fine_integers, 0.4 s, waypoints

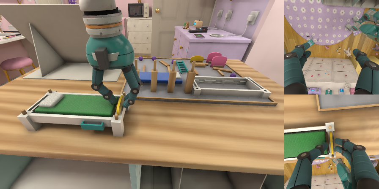R 378 -198 874, 0 -7 -100, -78 -62 4, 16, tips 0 -17 146, 12 16 146, -12 16 147. L 300 389 1097, 0 0 -100, -76 -65 0, 112, tips 0 66 145, 12 -64 147, -12 -64 147. Base. Head -46 35. Camera 170 -63 1057, 57 -59 -57, -72 -70 0
37827,-19839,87353,27705,-13412,527,1609,0,-1739,14572,1151,1567,14642,-1152,1594,14677,30039,38919,109707,28505,-13197,8,11250,0,6562,14526,1151,-6391,14682,-1152,-6403,14678,0,0,0,-7974,6121

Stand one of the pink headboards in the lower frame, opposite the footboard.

37660,-20688,90989,27475,-13942,526,1983,0,-1941,14572,1152,1765,14637,-1151,1795,14677,30039,38918,109700,28503,-13196,7,11268,0,6556,14530,1152,-6469,14667,-1151,-6479,14662,9,7,1,-7967,6115
